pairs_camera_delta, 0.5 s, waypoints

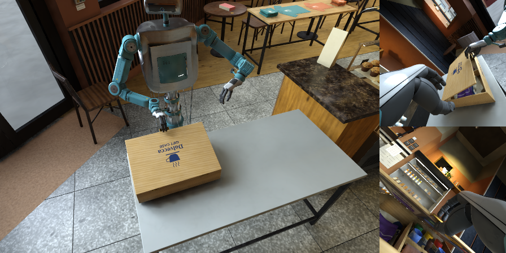R -152 20 1369, 26 96 -13, 18 -18 -97, 15, tips 15 32 125, 21 62 125, 4 62 125. L 207 -155 1330, -20 83 52, 66 -27 70, 45, tips 15 -17 124, 21 -77 125, 4 -77 125. Base. Camera 1162, -2 -71 -70

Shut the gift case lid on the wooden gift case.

R: position x=-1 y=+14 z=+22 rotation rx=-2.1 ry=+0.7 rz=-0.7 grip=-2 thumb thumb_x=+0 thumb_y=+3 thumb_z=+0 index index_x=+0 index_y=-1 index_z=+0 middle middle_x=+0 middle_y=+0 middle_z=+1 | L: grip=+1 thumb thumb_x=+0 thumb_y=+0 thumb_z=+0 index index_x=+0 index_y=+0 index_z=+0 middle middle_x=+0 middle_y=+0 middle_z=+0
